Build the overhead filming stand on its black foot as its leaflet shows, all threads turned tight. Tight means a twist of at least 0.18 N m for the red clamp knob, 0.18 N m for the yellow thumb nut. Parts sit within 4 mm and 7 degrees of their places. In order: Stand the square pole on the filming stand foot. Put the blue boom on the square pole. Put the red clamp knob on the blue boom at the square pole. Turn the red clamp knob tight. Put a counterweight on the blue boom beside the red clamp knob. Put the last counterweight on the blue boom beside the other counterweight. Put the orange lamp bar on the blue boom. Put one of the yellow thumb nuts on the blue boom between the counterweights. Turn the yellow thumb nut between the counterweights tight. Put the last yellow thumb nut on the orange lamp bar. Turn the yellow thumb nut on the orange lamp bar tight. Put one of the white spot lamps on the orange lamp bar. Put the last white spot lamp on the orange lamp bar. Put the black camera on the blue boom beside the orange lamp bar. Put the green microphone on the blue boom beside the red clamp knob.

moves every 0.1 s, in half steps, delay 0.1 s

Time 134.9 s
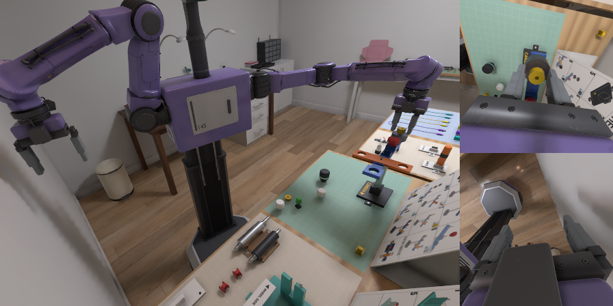C532 R380571364500600500412500452094e439492418 L651604430498600498575500434039e596559493

L500498500504352502500
L498498500504352502500
L498498500504352502500e500500502
L500500500504352504500
L500500500504354504500
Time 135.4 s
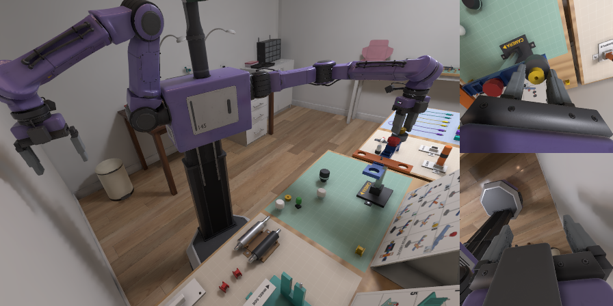C532 R380571364500600500412500452094e439492418 L651604430498600498595503530039e596557493

L500500500504354504500
L500500500504352502500
L500500500504352502500
L500500500504352502500e500496500
L500500500502352502500
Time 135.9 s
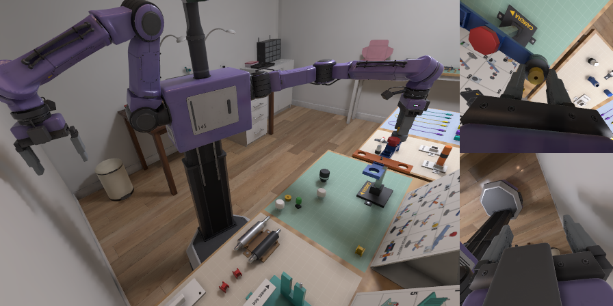C532 R380571364500600500412500452094e439492419 L651604430497600498525502597039e596556493

L500500500502352502500
L500500502504352502500
L498498500504352504500e500500500
L498498500504360504500
L500500500502398502500
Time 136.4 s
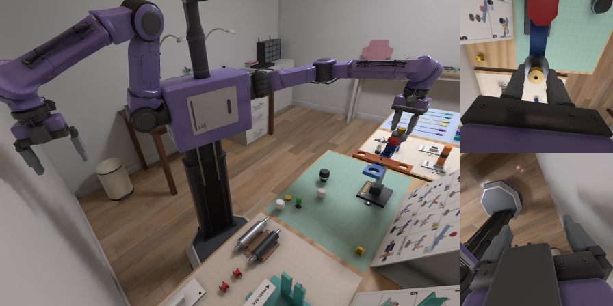C532 R380571364500600500412500452094e439492419 L651604430498600498430500572039e596555493

hold
L500500500500476500500
hold
hold
hold
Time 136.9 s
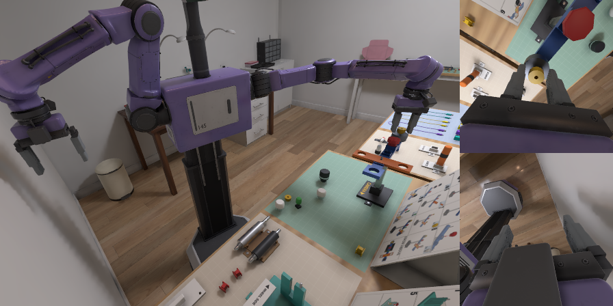C532 R380571364500600500412500452094e439492418 L651604430497600498406498534039e596556493

L500500500500500500461
hold
hold
hold
L500500500500506500500
L500500500498544498500
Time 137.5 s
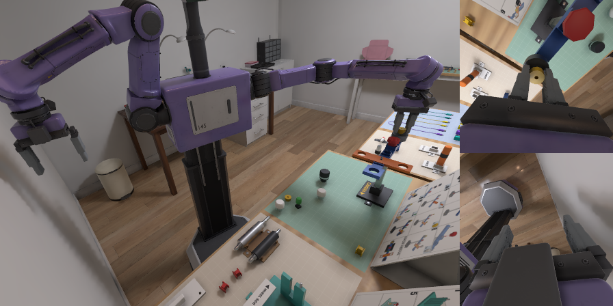C532 R380571364500600500412500452094e439492418 L651604430497600498406498534026e596556493

L500500500498588498500
L500500500498624498500
L500500500496640498500
L500500500496646498500
L498500500496648498500e500510502
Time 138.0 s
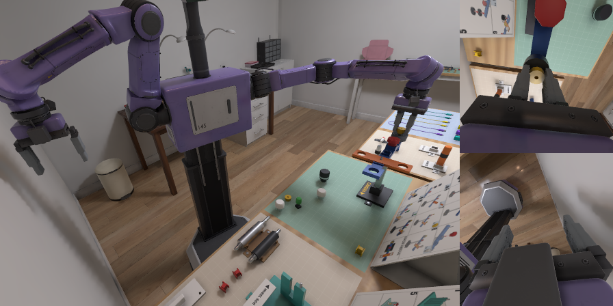C532 R380571364500600500412500452094e439492418 L651604430497600498439500579026e596556493

L498500500496648498500
L498500500496648498500
L500500500496648498500
L500500500496648498500
L500500500496648498500
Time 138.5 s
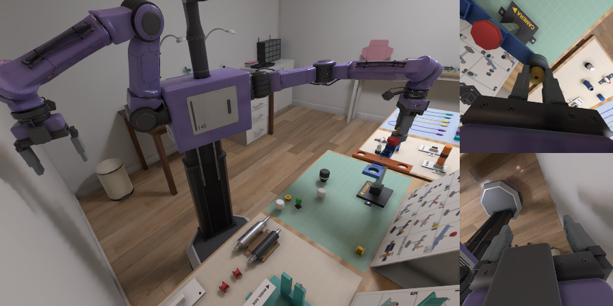C532 R380571364500600500412500452094e439492418 L651604430498600499535502594026e596557493

L500500500496648498500
L498500500496648498500e502508500
L498500500496648498500
L498500500496650500500
L500500500496650500500
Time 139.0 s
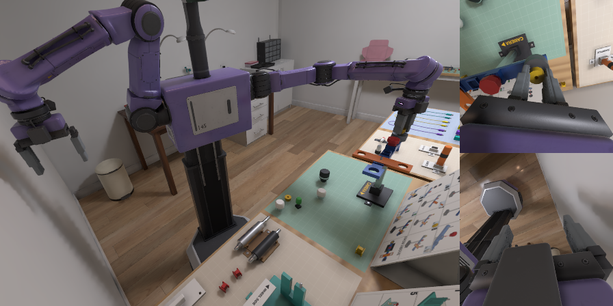C532 R380571364500600500412500452094e439493419 L651604430498600498598502519026e596558493

L500500500496648500500
L500500500496648498500e502508500
L498500500496648498500
L498500502496648498500
L500500502496648498500
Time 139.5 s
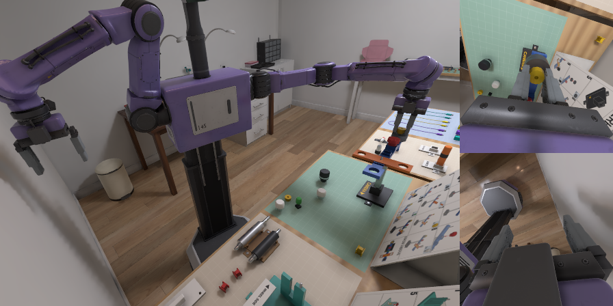C532 R380571364500600500412500452094e439492419 L651604430498600498567500426026e596559493

L500500502496648498500
L500500500496650498500e502508498
L500500500496650498500
L500500500496648498500
L500500500496648498500
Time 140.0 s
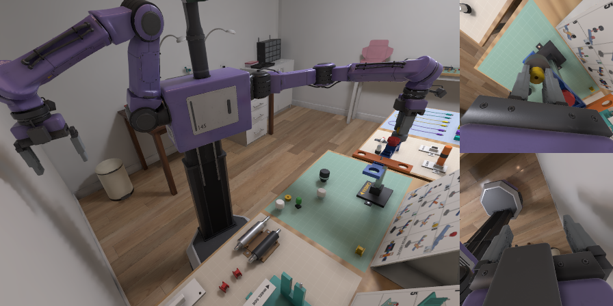C532 R380571364500600500412500452094e439492418 L651604430498600498471497404026e596560493

L498500500496648498500
L498500500496642498500e502508500
L498500500498604498500
L500500500498552500514
L500500500500480502500
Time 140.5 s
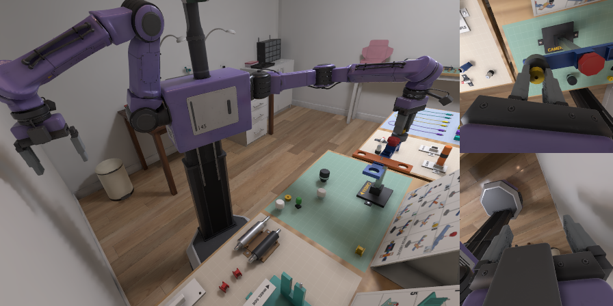C532 R380571364500600500412500452094e439493419 L651604430498600498405497469026e596561493

L500500500502420502500
L500500500502378502500
L500500500504360502500
L500500500504354504500e500498502
L498500500504354504500
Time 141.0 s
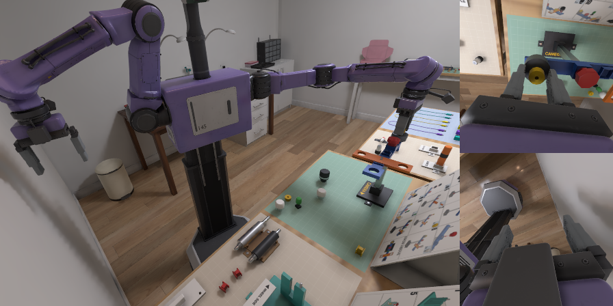C532 R380571364500600500412500452094e439493419 L651604430498600498429497430040e596560493

L500500500504352504500
L500500500504352502500
L500498500504352502500
L500498500504352502500e500500504
L500500500504352502500
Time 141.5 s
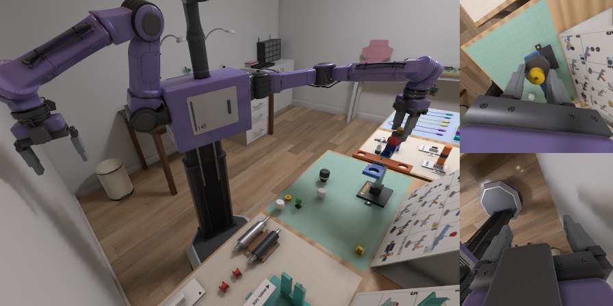C532 R380571364500600500412500452094e439493419 L651604430497600498523499403040e596559493

L500500500504352504500
L500500500504352504500
L500500500504352504500
L498500500504352502500
L498500500504352502500
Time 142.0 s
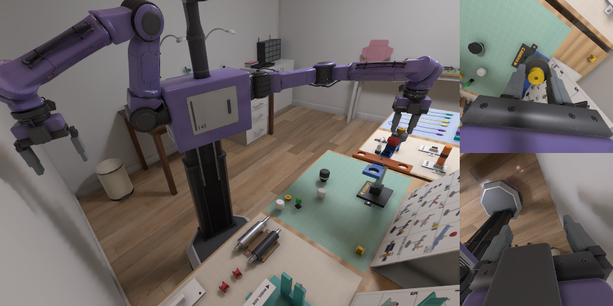C532 R380571364500600500412500452094e439492419 L652604430497600498595502468040e596558493

L498500500504354502500e500500502
L500498500504354504500
L500500500504352504500
L500500500504352504500
L500500500504352502500
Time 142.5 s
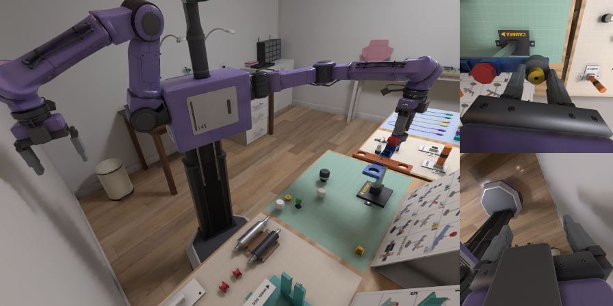C532 R380571364500600500412500452094e439493419 L651604430497600498577503564040e596558493

L500500500504352502500
L500498500502352502500e500498504
L500498500502352502500
L500500502504352502500
L500500500504352504500
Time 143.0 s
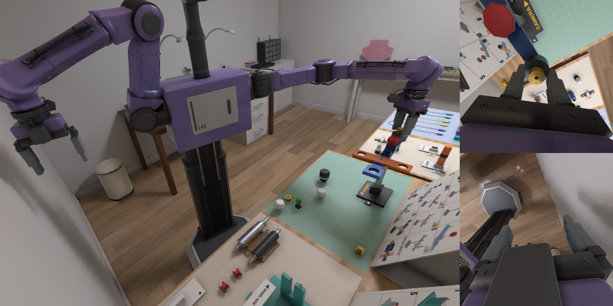C532 R380571364500600500412500452094e439492419 L651604430498600498486502599040e596556493

L500500500504352504500
L500500500502360502500e502498500
L500500500502398502500
hold
L500500500500476500500
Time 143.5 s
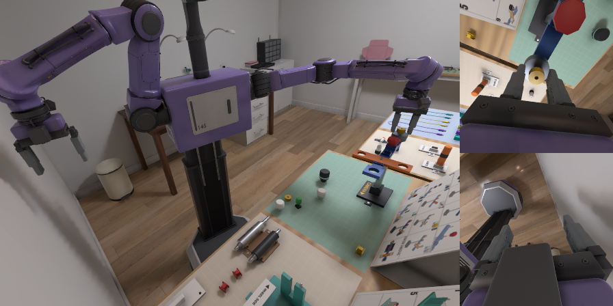C532 R380571364500600500412500452094e439492419 L651604430497600498411499545040e596555493

L498498500500492500500
hold
hold
L500500500
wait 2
L500498500
hold
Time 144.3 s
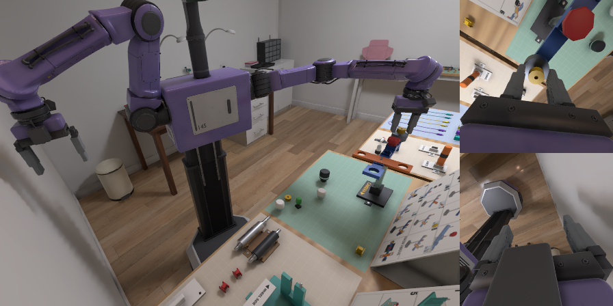C532 R380571364500600500412500452094e439492418 L651604430497600498407498536040e596556493

L500498500500500500460
hold
hold
hold
L500500500500506500500
L500500500498544498500
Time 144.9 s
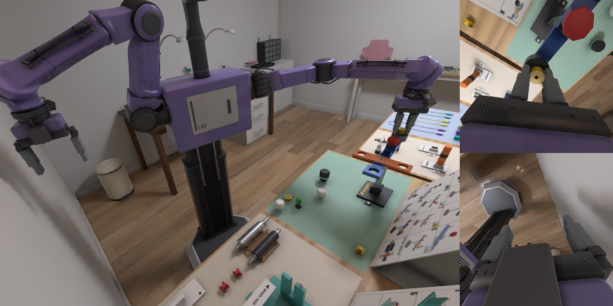C532 R380571364500600500412500452094e439492418 L651604430497600498407498536026e596555493

L500500500498590498500
L500500500496624496500
L500500500496640496500
L500500500496644496500e502508500
L500500500496648496500
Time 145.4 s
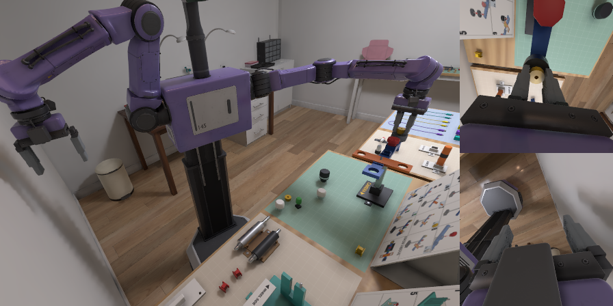C532 R380571364500600500412500452094e439492418 L651604431498600498441500580026e596556493

L500500500496648496500
L500500500496648498500
L500500498496648498500
L500500498496648498500e500508500
L500500500496648498500
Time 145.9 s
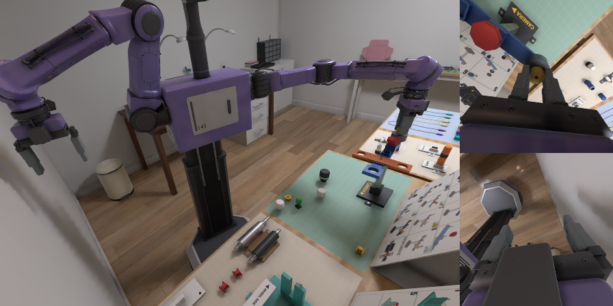C532 R380571364500600500412500452094e439493419 L651604430498600498537502593026e596557493

L500500500496648498500
L500500500496648498500
L498500500496650498500
L498500500496650498500e502508500
L500500500496650498500
